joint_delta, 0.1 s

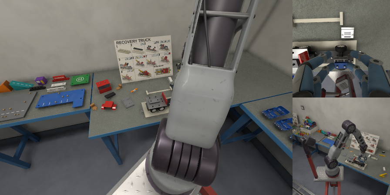R joints 61 28 126 0 26 60, 481 -381 895, 0 0 -100, -52 -86 0, 47, tips 18 -31 146, 18 32 146, -18 23 148, -18 -25 149. Torso joints 429. Base. Camera 259 134 1400, 48 -48 -73, -71 -70 0

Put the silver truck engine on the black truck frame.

R500510498502495497499t500499500i500500500m500486496r500513497 B500500500
